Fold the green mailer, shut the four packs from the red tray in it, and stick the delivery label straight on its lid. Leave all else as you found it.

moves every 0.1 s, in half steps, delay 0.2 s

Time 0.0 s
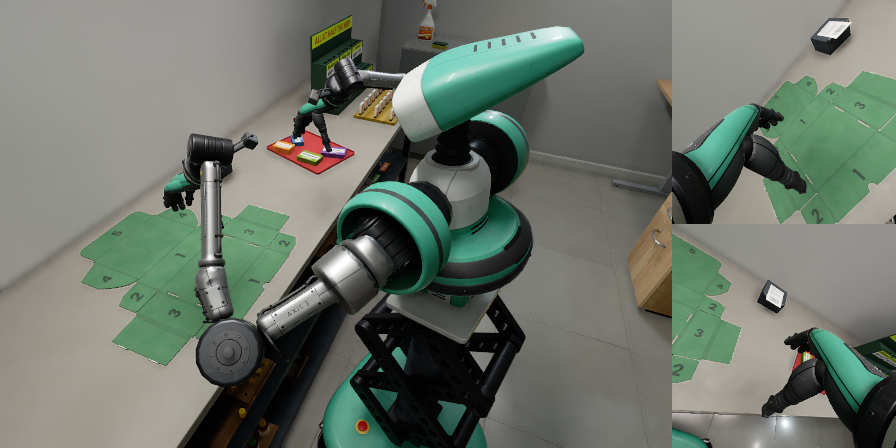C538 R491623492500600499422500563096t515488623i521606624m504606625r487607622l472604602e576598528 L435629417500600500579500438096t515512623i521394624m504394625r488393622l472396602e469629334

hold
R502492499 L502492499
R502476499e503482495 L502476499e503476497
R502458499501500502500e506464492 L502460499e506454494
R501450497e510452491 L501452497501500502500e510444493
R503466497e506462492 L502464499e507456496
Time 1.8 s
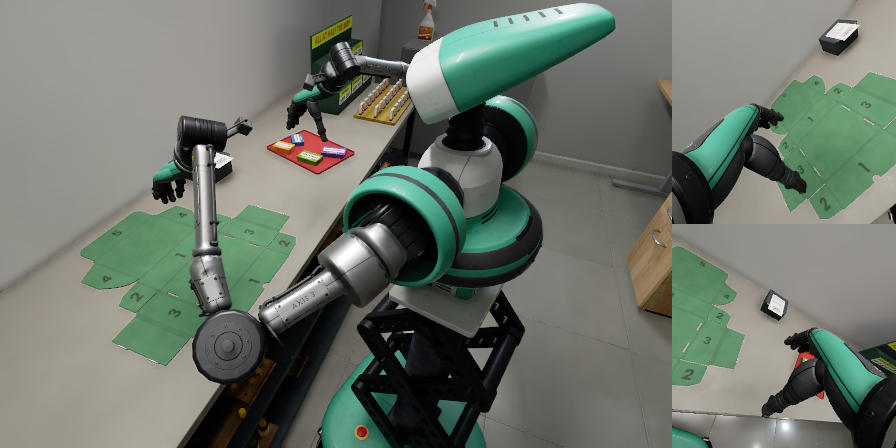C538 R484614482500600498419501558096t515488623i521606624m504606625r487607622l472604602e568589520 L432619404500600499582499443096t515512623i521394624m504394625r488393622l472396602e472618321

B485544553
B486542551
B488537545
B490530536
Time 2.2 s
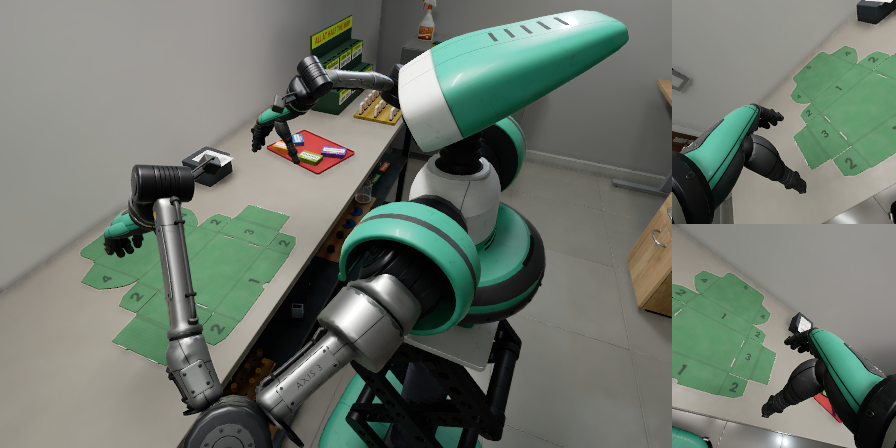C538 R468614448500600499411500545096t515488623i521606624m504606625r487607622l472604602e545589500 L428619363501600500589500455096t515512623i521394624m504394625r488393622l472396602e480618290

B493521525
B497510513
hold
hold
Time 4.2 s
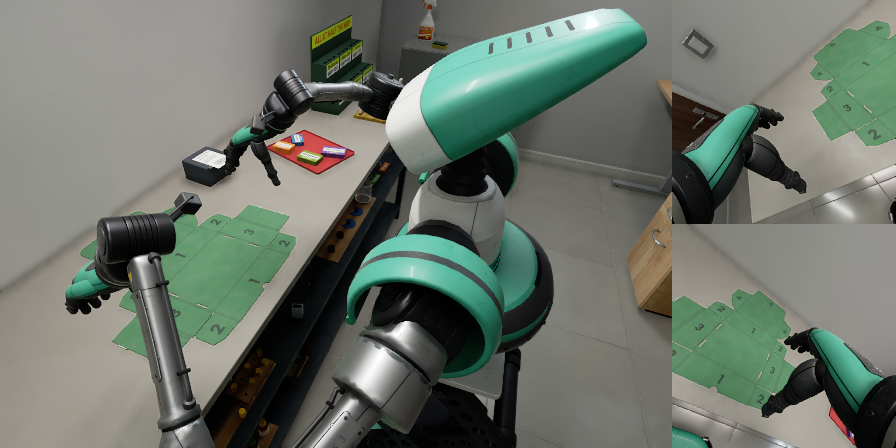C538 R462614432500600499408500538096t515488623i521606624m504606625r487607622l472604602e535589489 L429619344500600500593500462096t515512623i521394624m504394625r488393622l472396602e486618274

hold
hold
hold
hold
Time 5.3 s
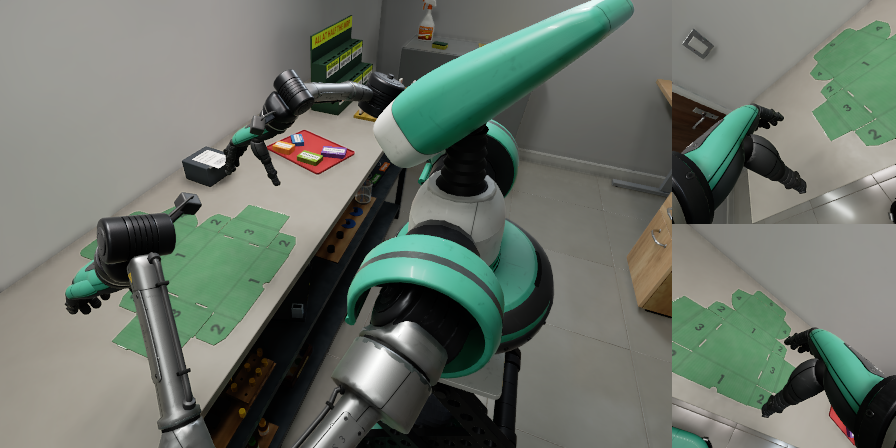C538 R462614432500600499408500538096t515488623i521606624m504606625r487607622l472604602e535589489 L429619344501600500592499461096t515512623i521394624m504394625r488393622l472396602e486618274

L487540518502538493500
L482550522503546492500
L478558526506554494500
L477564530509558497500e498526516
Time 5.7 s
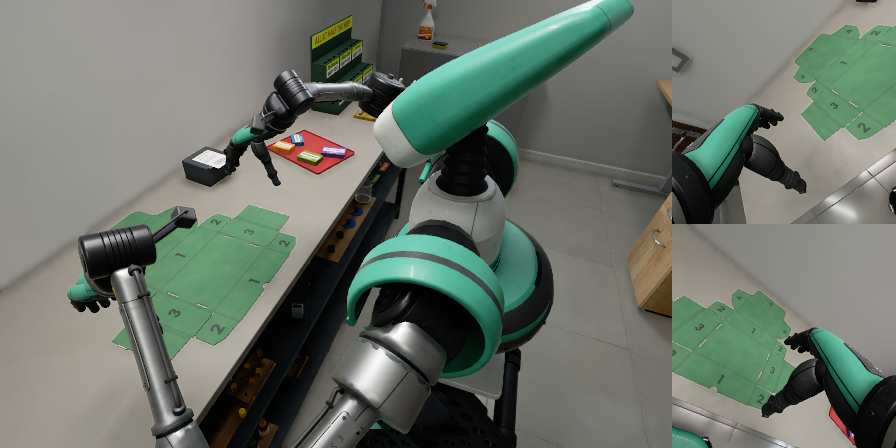C538 R462614432500600499408500538096t515488623i521606624m504606625r487607622l472604602e535589489 L426627347506600500580495440096t515512623i521394624m504394625r488393622l472396602e486622276

L477570530513558502500e500526514
L474570530518554508500e502528514
L472574529521548510500e504532516
L472568526524542513500e504530516
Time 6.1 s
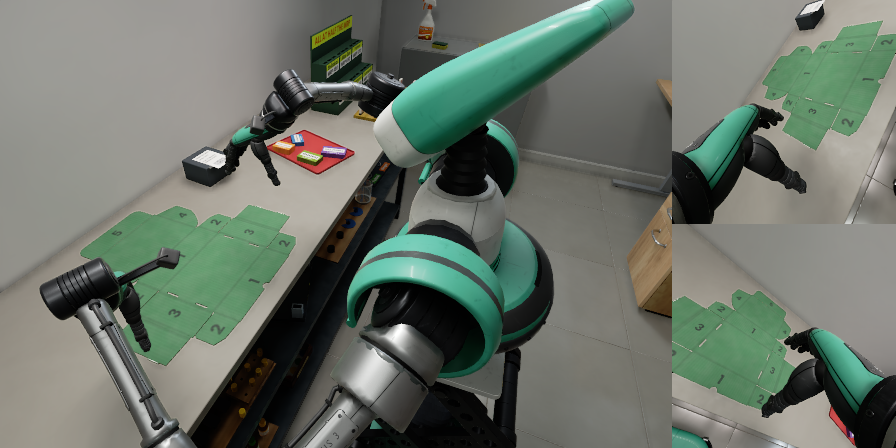C538 R462614432500600499408500538096t515488623i521606624m504606625r487607622l472604602e535589489 L421641354507600506549502413096t515512623i521394624m504394625r488393622l472396602e485628280

L475566523522534515500e504528516
L477558519518526516500e504524513
L481548515515520516500e503518511
L487536510511514512500e504514507
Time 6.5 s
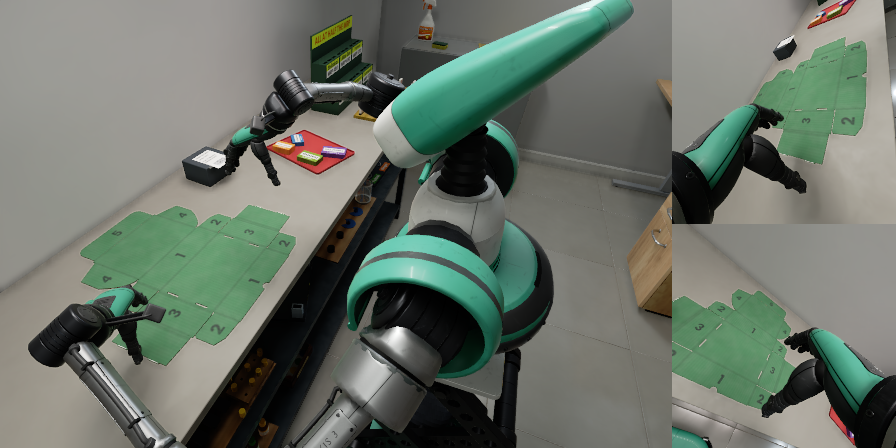C538 R461614432500600499408500538096t515488623i521606624m504606625r487607622l472604602e535589489 L415655359500598520524519405096t515512623i521394624m504394625r488393622l472396602e486634283

L491520505507506507500
L496508501503502503500
L500502500
hold
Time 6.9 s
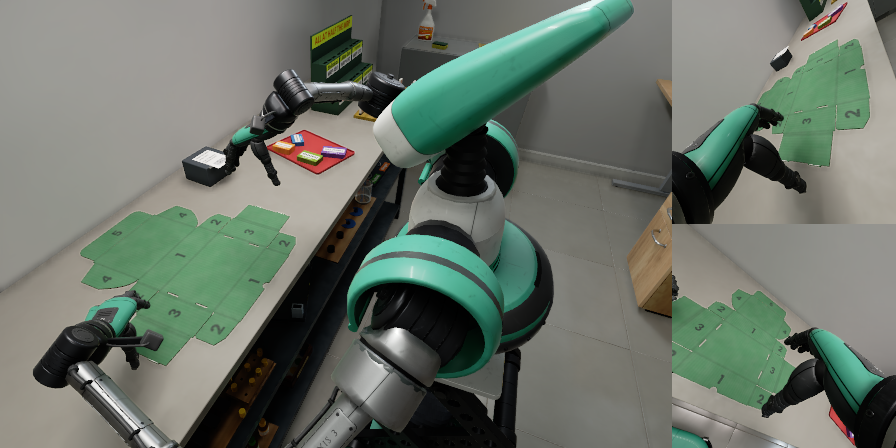C538 R462614432500600499408500538096t515488623i521606624m504606625r487607622l472604602e535589489 L413660361496597525517526405096t515512623i521394624m504394625r488393622l472396602e486636284

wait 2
R501502499499500499500
R502508493493500498500
R502516484486500497500
R504524475476498495500e504516504
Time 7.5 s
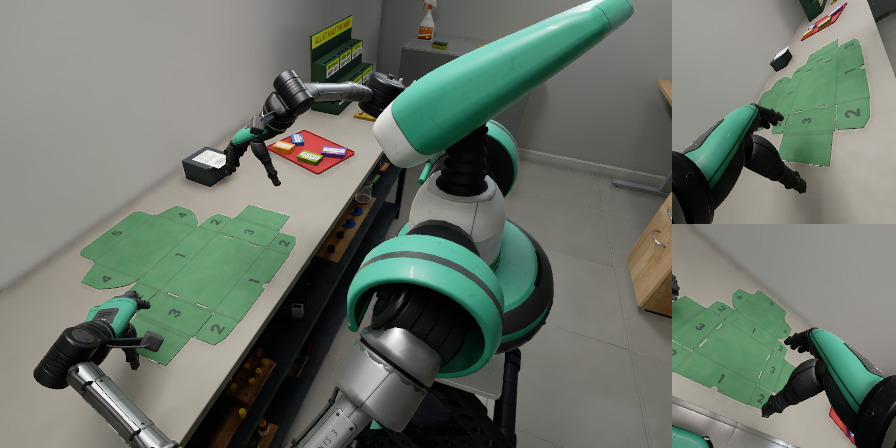C538 R462615431501600497408502538096t515488623i521606624m504606625r487607622l472604602e535590489 L413660361496597525517526405096t515512623i521394624m504394625r488393622l472396602e486636284

R505532465465500492500e508522509
R510538455455502487500e514524512
R514540445447504484500e512534510
R517534437437506483500e518538513
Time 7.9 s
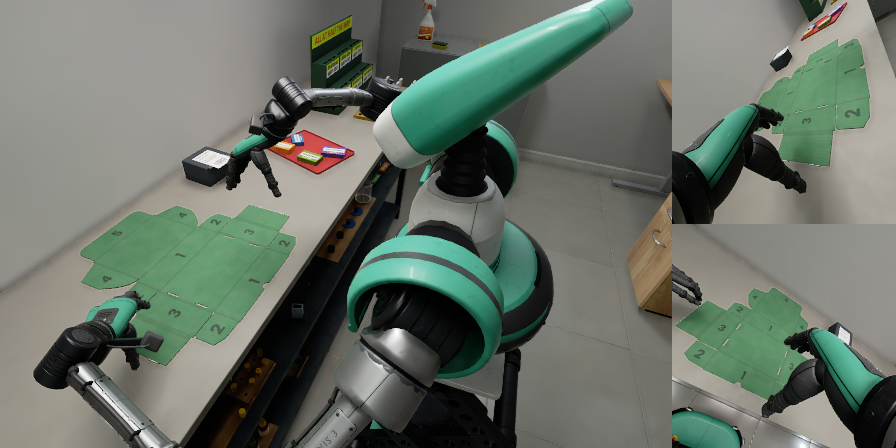C538 R463621423507596474408516537096t515488623i521606624m504606625r487607622l472604602e536594490 L413660361496597525517526405096t515512623i521394624m504394625r488393622l472396602e486636284

R522530433427512478500e525544515
R519518433419518472500e527546513
R516504435410526466500e531548512
R509492442405534461500e535554514
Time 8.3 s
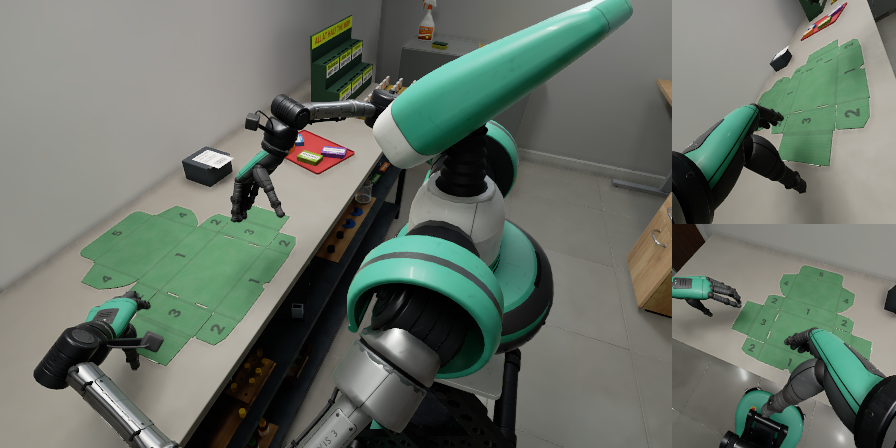C538 R467626408516570431416547528096t515488623i521606624m504606625r487607622l472604602e541602493 L413660361496597525517526405096t515512623i521394624m504394625r488393622l472396602e486635284

R498474458399542455500e541552511
R481462477394548449500e542550510
R455438490390554442500e528542504
R427412492387554436500e497534491
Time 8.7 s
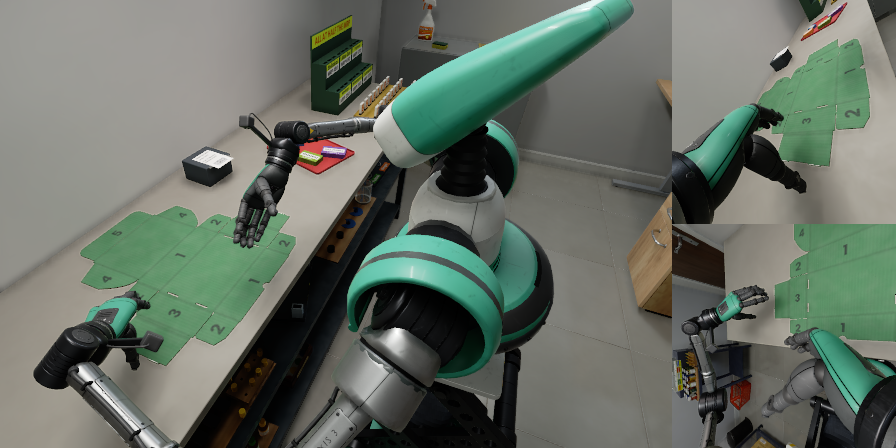C538 R467619397503504400442581501096t515488623i521606624m504606625r487607622l472604602e548613495 L413660361496597525517526405096t515512623i521394624m504394625r488393622l472396602e486636284

R405390493384550430500e468524481
R397388499379544425500
R394404513376538419500
R396426527374532416500
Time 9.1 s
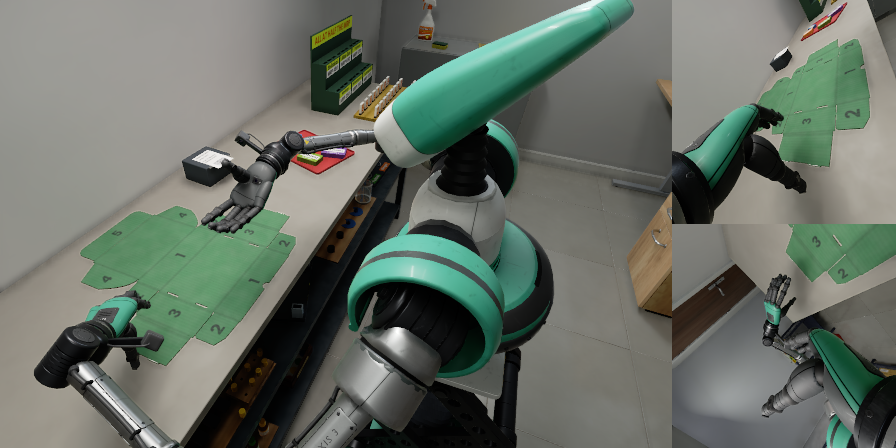C538 R447596397455441433477580445096t515488623i521606624m504606625r487607622l472604602e543618492 L413660361496597525517526405096t515512623i521394624m504394625r488393622l472396602e486636284

R401454536372528415500
R407484536369524414500e450512459
R417512532371522416500e452512455
R429536524372522420500e455510455
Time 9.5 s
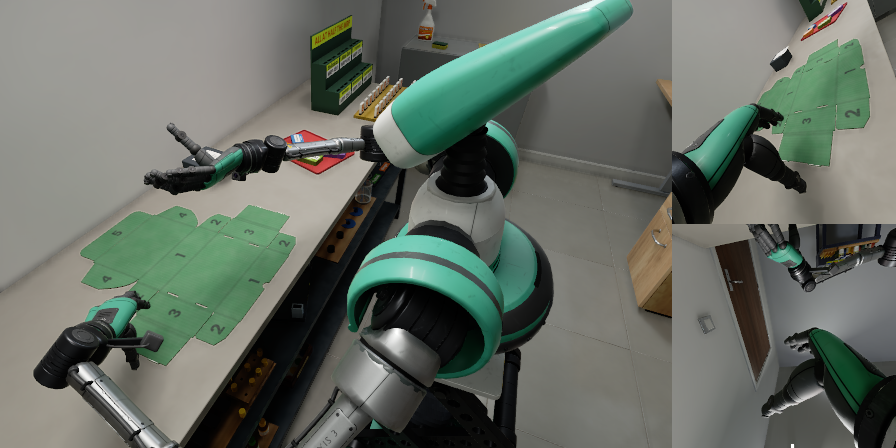C538 R424586406411455500492514401096t515488623i521606624m504606625r487607622l472604602e533620484 L413660361496597525517526405096t515512623i521394624m504394625r488393622l472396602e486636284

R442558511376522422500e456508454
R459570497380524426500e457508452 L500500500
R473578487387528430500e460504452
R488580484399532434500e464502454
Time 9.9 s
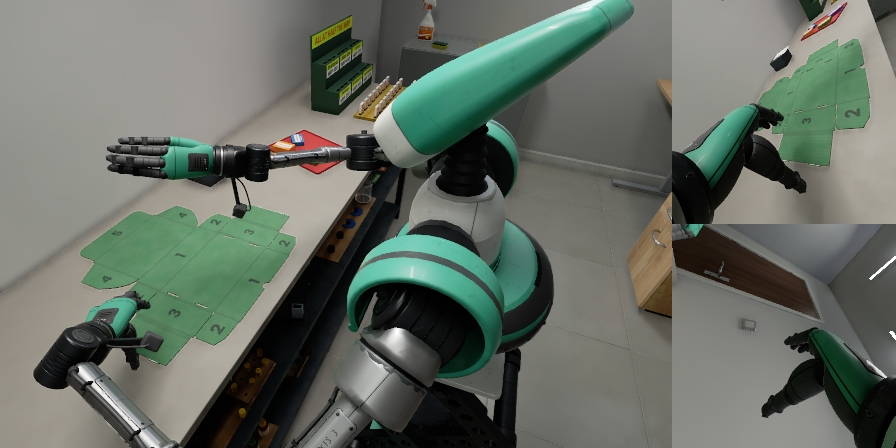C538 R412600410407525526464443426096t515488623i521606624m504606625r487607622l472604602e524622475 L413660361496597525517526405096t515512623i521394624m504394625r488393622l472396602e486636284

R499576499417538438500e473502460
R511572523441540440500
R522570540459536442500
R530566540472530444500
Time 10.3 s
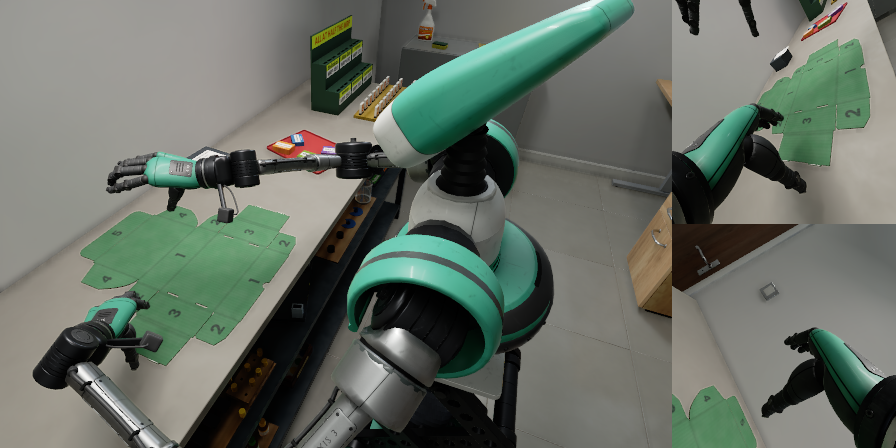C538 R412618410437576516423440479096t515488623i521606624m504606625r487607622l472604602e518623467 L413660361496597525517526405096t515512623i521394624m504394625r488393622l472396602e486636284

R536560532477524447500
R542550521481518451500e496510487
R542542512484514457500
R538532508487510463500
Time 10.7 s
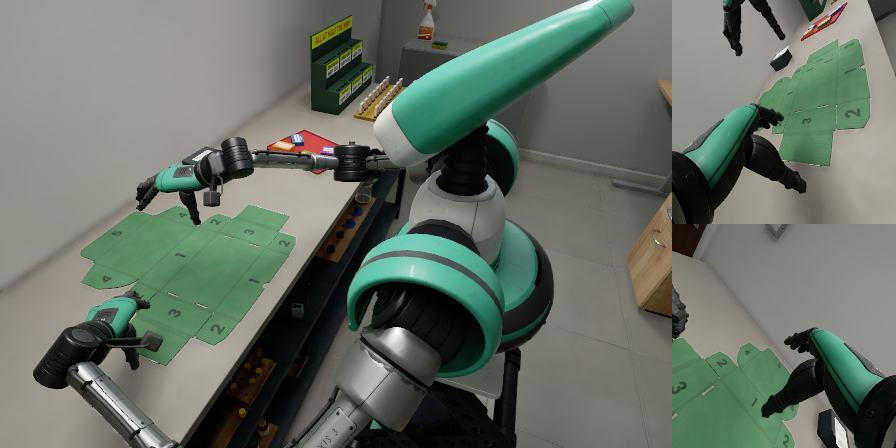C538 R420632417472596508404472503096t515488623i521606624m504606625r487607622l472604602e518625465 L413660361496597525517526405096t515512623i521394624m504394625r488393622l472396602e486636284

R532524505488506470500
R527518502492504477500
R518512502496504484500
R511504500497502491500
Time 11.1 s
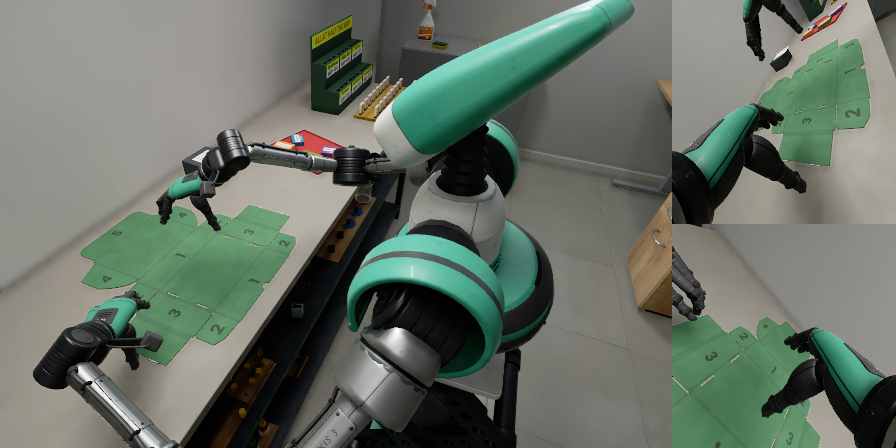C538 R428638418494600501401494510096t515488623i521606624m504606625r487607622l472604602e517626463 L413660361496597525517526405096t515512623i521394624m504394625r488393622l472396602e486636284

hold
hold
hold
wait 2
Lt509495502i500496498m500499500
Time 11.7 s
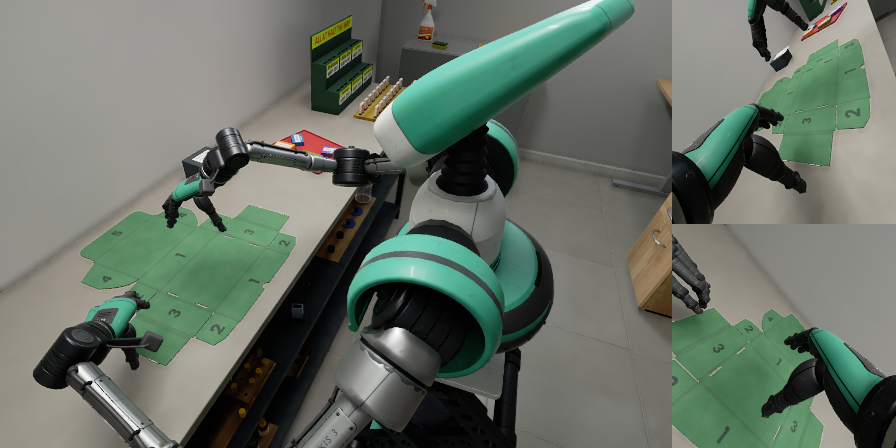C538 R430639418498600500401498511096t515488623i521606624m504606625r487607622l472604602e517626463 L413660361496597525517526405096t515512623i521394624m504394625r488393622l472396602e486636284

R500500500 Lt540471500i502488494m500489498r500496499l500499500
Lt558440485i504472483m500473493r498485494l497496497
Lt548416465i505465474m500465486r497476489l493489491
Lt506412453i504471476m500470483r496474484l490483485
Lt483439464i502486486m500484488r497482487l491486487
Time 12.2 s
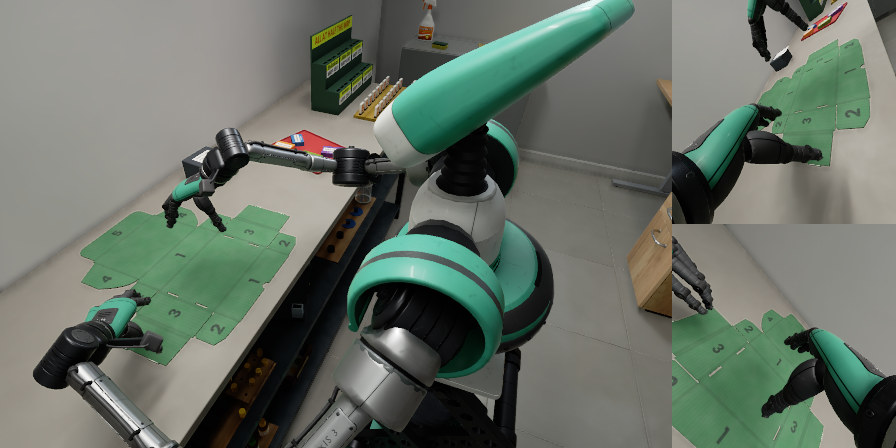C538 R429639418498600500401498511096t515488623i521606624m504606625r487607622l472604602e517626463 L413660361496597525517526405073t575458611i524371612m504368619r486379616l470393601e486636284

Lt477470483m500490491r498490491
Li501497496m501494494r499491491l497496495
L500500500t494497499i501497496m501495495
R500522500 L500524500l499497496
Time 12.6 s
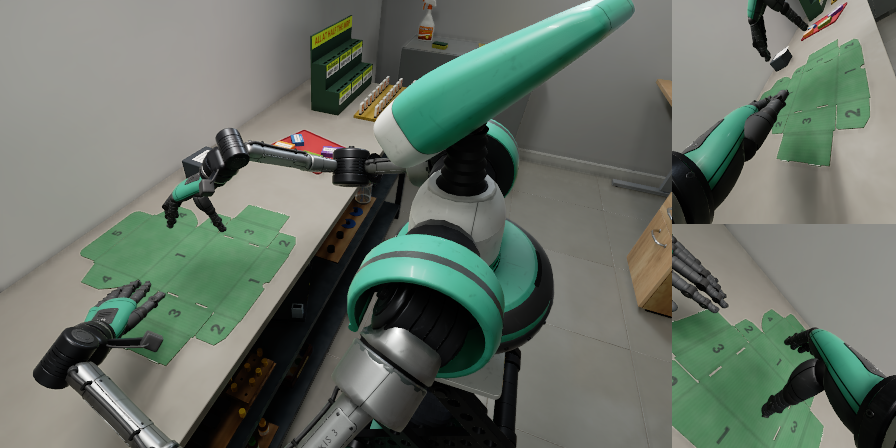C538 R429639418498600500401498511096t515488623i521606624m504606625r487607622l472604602e517626463 L413660361496597525517526405029t558398575i526360601m504349604r483359602l461382591e486636284

R500554500 L499558501m500499499r500499499l499496494
R503580500 L500586503
R503590500 L497594503500500503500
R501594499 L497594503
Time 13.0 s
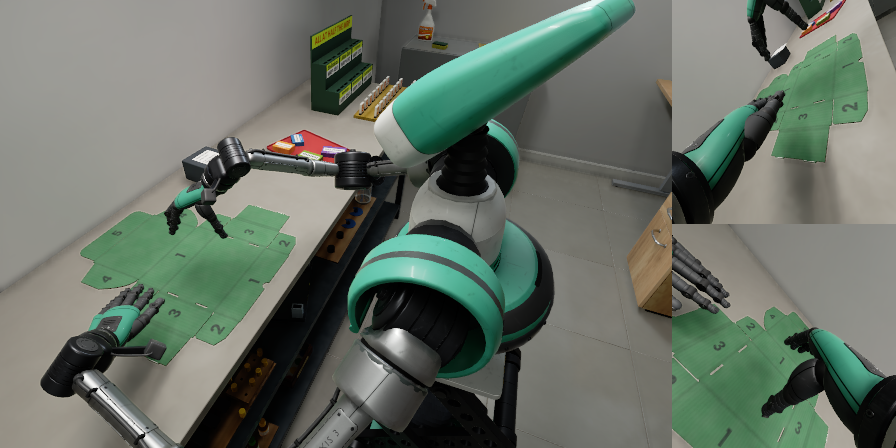C538 R430648418498600500401498511096t515488623i521606624m504606625r487607622l472604602e520630463 L413670361496597526517526405029t556396575i527359600m505346602r482355597l461380589e488639286

R500594500 L497588503
R503590500501500501500 L499560501
R503584500 L500526500
R503558500
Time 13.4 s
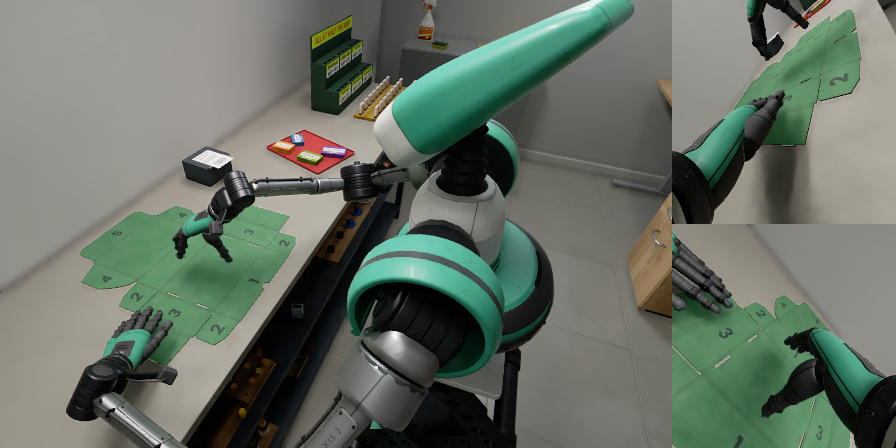C538 R430667418498600500401498511096t515488623i521606624m504606625r487607622l472604602e525638463 L412688362495597525516526405029t556396575i527359600m505346602r482355597l461380589e490645290

R501524499
hold
hold
hold
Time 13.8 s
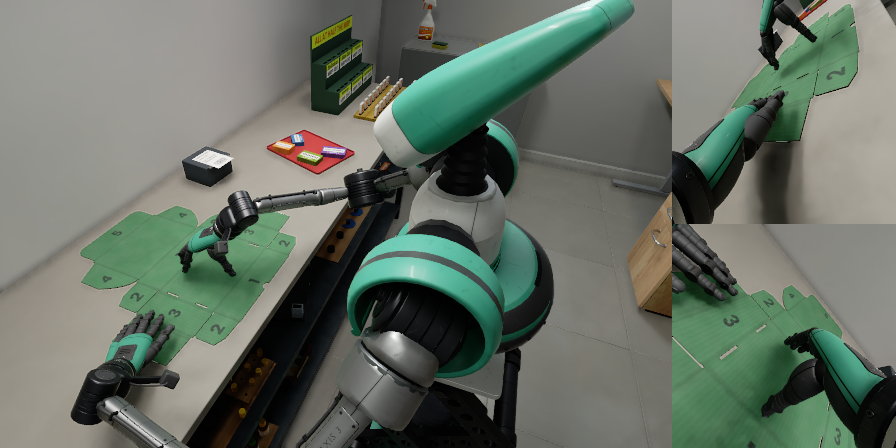C538 R430675418498600500401498511096t515488623i521606624m504606625r487607622l472604602e526641462 L412688362495597525517526405029t556396575i527359600m505346602r482355597l461380589e490645290

hold
R500514500 L500514500
R499528501 L500530500
R500536500 L501538501
R500532500e503504500 L500534503
R500522500 L500522500i500499498
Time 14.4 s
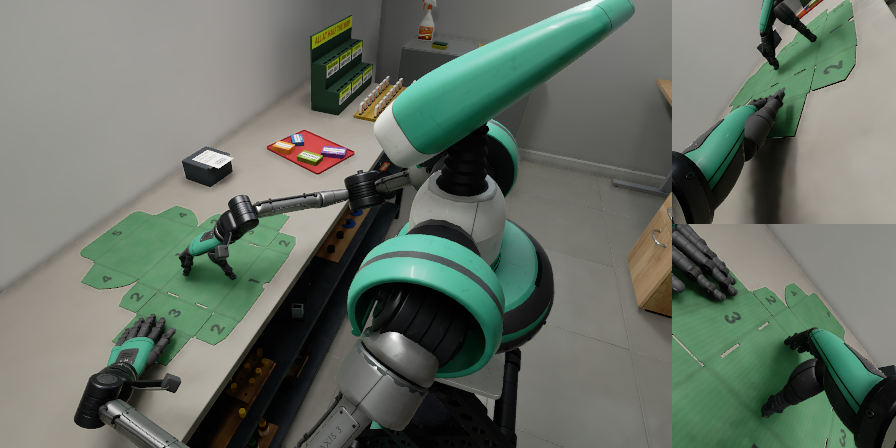C538 R430680418498600500401498511096t515488623i521606624m504606625r487607622l472604602e527643461 L412693362495597525517526405029t556396575i527359600m505346602r482355597l461380589e490646291

Li500499498
hold
R500514503500500497500 L499510501m500503503
Li500503503m500503504
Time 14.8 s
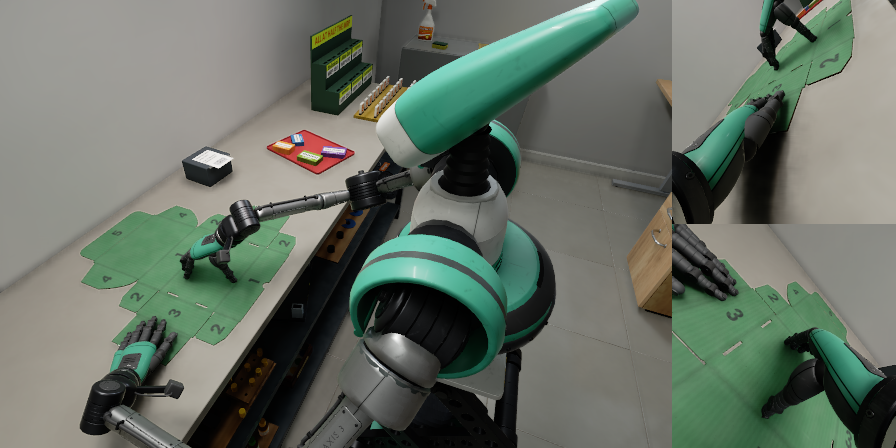C538 R430681417497600500401497511096t515487623i521606624m504606625r487607622l472604602e527642462 L412695362494596527517528405031t556396575i526356597m504345599r482354597l461380589e491647292

R501514501 Li501501499m500504504
R503512500t501502501 L503506500i501501499m500504505
R514512495 L514506495i501500498
R529514489m501500501 L530506488i501500498m500504505
R547514480500498497500 L551508479496500498500i502500497m501505505
